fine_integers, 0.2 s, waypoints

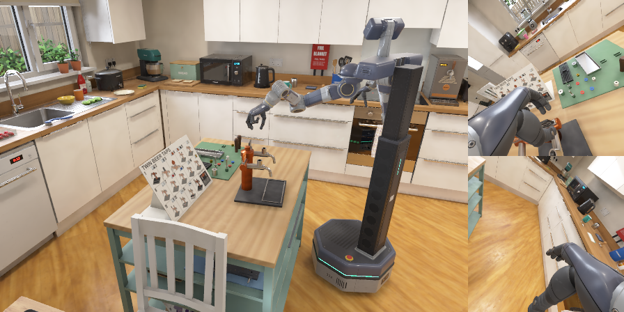R 330 -404 256, 0 0 -100, 100 0 0, 96, tips 15 -12 123, 21 106 124, 4 106 125, -13 107 122, -28 104 102. L 348 614 314, 0 0 -100, -73 -68 0, 33, tips 15 -23 124, 24 -71 126, 7 -70 126, -10 -40 66, -22 -39 59. Base. Camera -777 1747 877, 69 -60 -42, -66 -75 0
33003,-40447,25556,-22198,-22205,1,9600,1496,-1203,12307,2111,10564,12424,395,10632,12533,-1254,10667,12163,-2815,10435,10223,34839,61354,31390,-28822,12479,-68,3267,1495,-2271,12449,2404,-7061,12554,664,-7014,12564,-974,-4024,6579,-2177,-3946,5943,0,0,0

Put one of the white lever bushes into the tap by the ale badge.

33009,-40486,25541,-22189,-22198,11,9600,1492,-1200,12307,2113,10562,12425,393,10631,12533,-1256,10666,12164,-2816,10434,10224,34858,61348,31389,-28819,12473,-71,3269,1507,-2285,12450,2402,-7065,12552,664,-7004,12564,-975,-4027,6539,-2163,-3946,5953,-2538,5409,-910
